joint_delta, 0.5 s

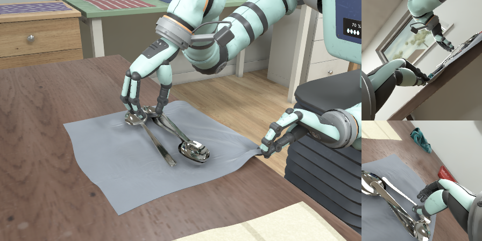R joints 70 15 -25 95 63 -133 91, 616 -38 48, -1 0 -100, 100 1 -1, 19, tips 12 23 105, 18 55 105, 4 55 105. L joints 53 48 -79 134 -15 -116 131, 481 102 8, 85 -5 -52, -53 0 -85, 0, tips 7 -42 103, 20 -41 105, 3 -54 104. Torso joints 121. Base. Camera 820 452 290, -42 -79 -44, -88 47 1

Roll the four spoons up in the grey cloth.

R509506496481487536475499i500501500m500500500 Lt507487496i496511495m500502500
